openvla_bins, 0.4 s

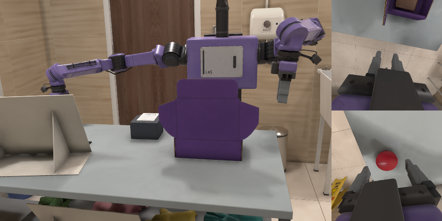R -497 29 1627, 4 96 27, -22 27 -94, 94. L 380 -41 1111, -5 96 28, 23 -27 94, 30. Base. Camera 493, -4 -96 -26

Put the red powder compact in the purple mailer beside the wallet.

130 152 135 128 128 128 255 128 128 128 128 128 128 82 128 128 128
